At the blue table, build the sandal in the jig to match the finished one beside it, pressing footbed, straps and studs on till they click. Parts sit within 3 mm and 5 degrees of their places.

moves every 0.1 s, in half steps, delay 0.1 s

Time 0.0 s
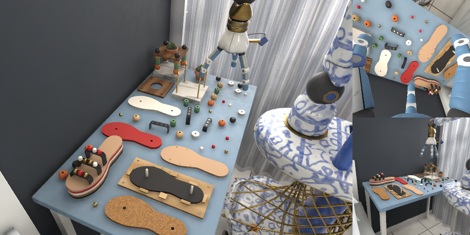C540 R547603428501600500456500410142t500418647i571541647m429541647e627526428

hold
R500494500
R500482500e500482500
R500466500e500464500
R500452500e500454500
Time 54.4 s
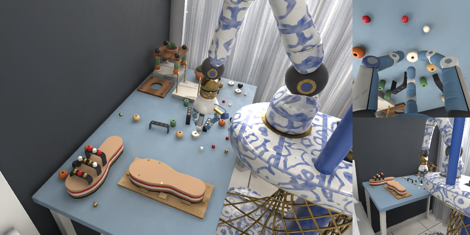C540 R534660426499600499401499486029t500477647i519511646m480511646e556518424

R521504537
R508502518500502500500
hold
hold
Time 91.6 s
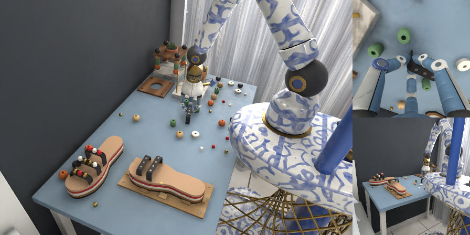C540 R525667461500600500485500401002t500490646i506505646m493505645e557530449

R494462470500502500500
R488458445499506498500i493492494m507493495
R479460420500508500500
R476468405500508500500
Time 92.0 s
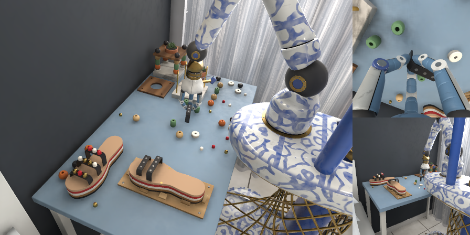C540 R524660455500600500483500401001t500490646i506505646m493505645e559525444

R475474396498508501500
R473474397497508499500
R475474396497508499500
R475474396498508501500i494492495m506493496
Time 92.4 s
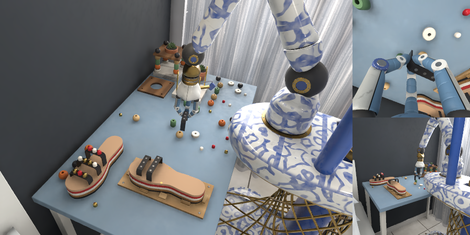C540 R519654435500600500478500403001t500490646i506504646m493505645e558520431

R475474396498510501500
R475474396500510500500
R475478396500508500500
R475484396498508501500e488500447
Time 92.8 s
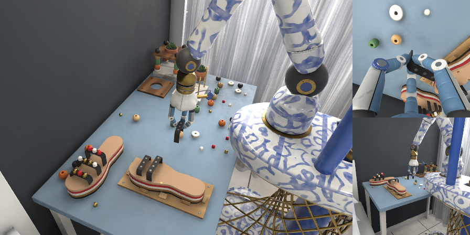C540 R513648414500600501471501404001t500490646i506504646m493505646e557517419

R475492395498510501500
R475500396498508501500
R477506402498508501500
R479510414498508501500
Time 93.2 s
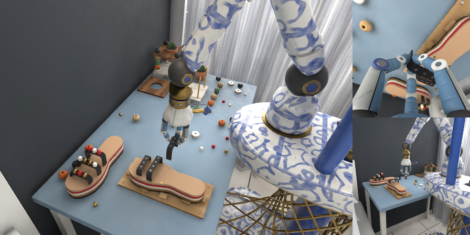C540 R508646392500600501465501406001t500490646i506504646m493505646e554518408

R484510436498506501500i495492496m505493496
R490508459
R496504482
hold
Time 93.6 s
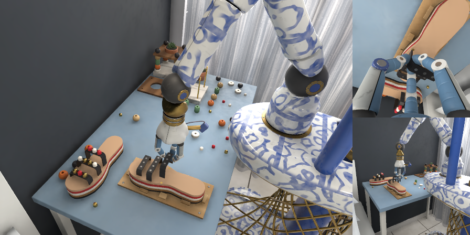C540 R505648378500600500461501408002t500490646i507504646m493505646e549521401

R500500500
hold
Ri496492496m504493497
R500510500504502499500t500508496i497493497m502494498
R499520498506504498500i498494498
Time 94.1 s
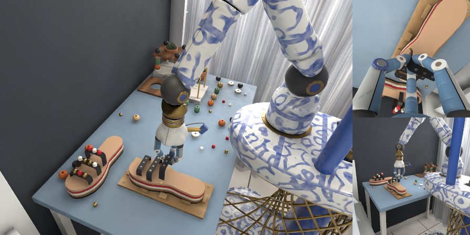C540 R505649377500600500461500408002t500490646i507504646m493504646e549521400

R497524499506504498500t500507496i498495498m501495498
R499518498m501496498
R500510500t500507497i498495498m501496499
Ri499495498
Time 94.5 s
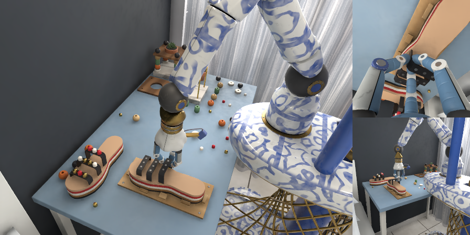C540 R505653377501600503459504409002t500489646i507504646m492505646e546524397

hold
Rt500506497i499496499
hold
R499500498
R498502494t500505498i499497499m500497499
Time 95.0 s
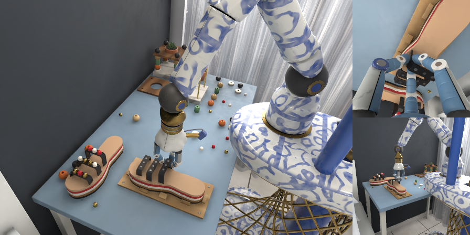C540 R505653377501600503459504409003t500489647i507504646m493505646e546524397

Rt500502500i500499500m500499500
Rt500500499i501501500m500501500
R499500498499502498500t500499499m499501500
Rt500499499i502502500m498502500
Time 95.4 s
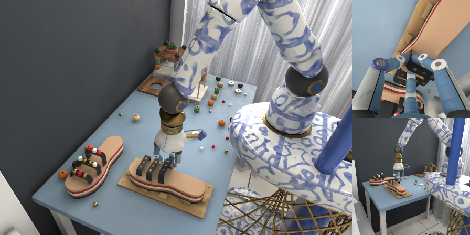C540 R504653377501600503459504409004t500487648i507504646m492504646e546524397

R500500500500500500500t500499500i503502500m497502500
R500500500t500496500i506504500m494503500
Rt500490499i510505500m491505500
hold
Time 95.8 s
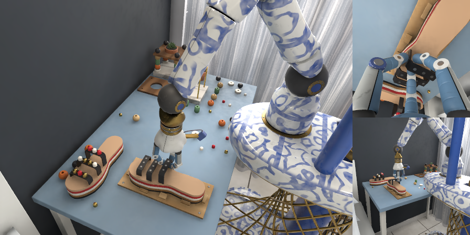C540 R504653376502600503459504409011t500485647i510506646m489507646e546525397

Rt500496500m494503501
Rm494503502
Rm494503502
Rt500501500m493503502
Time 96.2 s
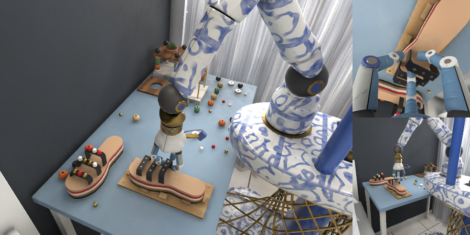C540 R505653376502600503459504409025t500478647i519511646m485509645e546525397

Rm492503502
Rm492504502
R498500501m491504503
R498490501
R498478501m491504503
R498466501m492503502
R497458499t500503500i498499500m501499500
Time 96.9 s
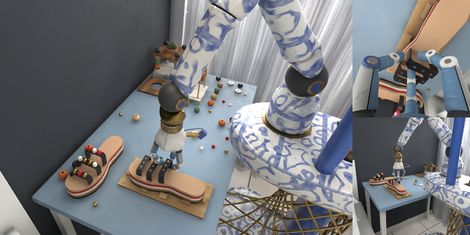C540 R504651377502600503459504409030t500478647i519511646m478513647e547523398

R494464487498498501500t500505500i496498500m507496499
R490478476496498501500t500505500
R488492472494498502500t500505500i496498500m507497499
R490498476t500505500i496498500m506497499
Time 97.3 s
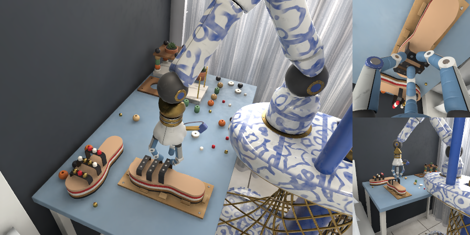C540 R503644374501600502460502408022t500482647i516509646m481510647e550521398

R494500487496498501500t500505500i496498500m505497499
Rt500505500i496498500m505497500
Rt500505500i496498500m504498500
Rt500505500i496498500m504498500
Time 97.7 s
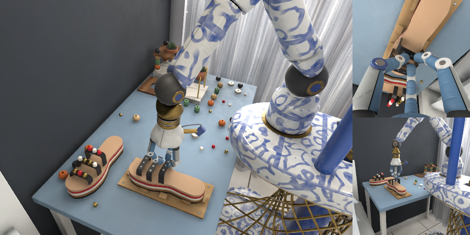C540 R502644371500600500461500408010t500488647i512507646m487507646e550521398

Rt500505500i496498500m504497500
Rt500505500i496497500m504497500
Rt500503500i496497500m504497500
R502508499t500502499i497498499
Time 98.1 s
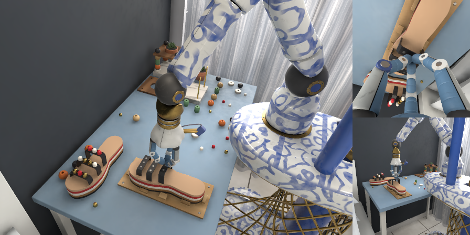C540 R502644371500600500461500408001t500494647i508505647m491505647e550521398

R502516499t500506497i494496497m506497497
R500522500m506497496
R500524500
R500526500t500512494i486491491m514492491
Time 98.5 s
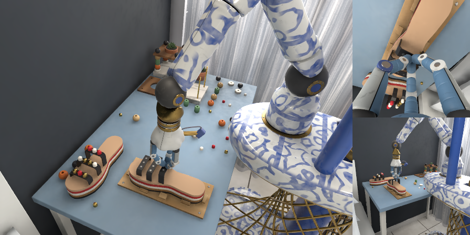C540 R502647371500600500461500408000t500494647i507504647m493504647e548522398

R500532500t500527481i469481472m531481472
R499532498t500538467i458475449m542475449
Rt500539464i458474445m542474445
Rt500538465
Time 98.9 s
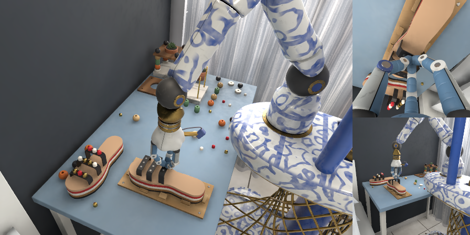C540 R502647371500600500461500408000t500496645i505505646m495505646e548523398

Ri459474447
Rt500537466m542474447
hold
R499526496
R499514496
R498498494t500537467i459474448m541475448
R494478494500500500500t500527478i467479465m533479465
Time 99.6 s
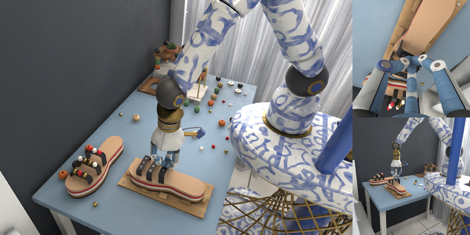C540 R502647371500600500461500408000t500497645i505505645m495504645e548523398

R487462494t500504494i490492490m510492490
R464478487t500486501i510504500m490504500
R435506478500498500500t500485501i512506501m488506501
R413528466t500488502
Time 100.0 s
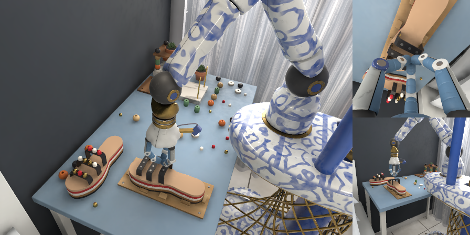C540 R499642369500600500461500408000t500492644i506504644m493504644e549522398

R405536463
R402542461501498502500
R401546464
R401548464499498503500
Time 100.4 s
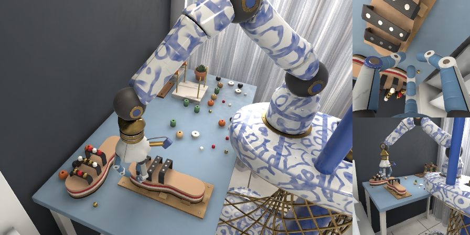C540 R477651361501600501463501407023t500480646i517510646m483509646e535536393

R403548463499498503500
R407546464
R417542467499498503500
R439532476499498503500
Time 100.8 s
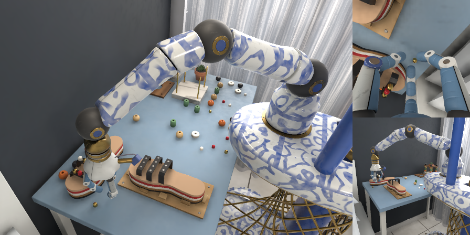C540 R458660354501600501464501407023t500480646i517510646m483510646e523558387

R461520484
R480508490
hold
hold
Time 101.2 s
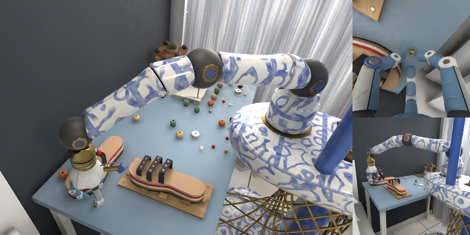C540 R450664351500600500464500407023t500480646i517510646m483510646e520573383

R500500500
R500502500
R500510500
R500520500
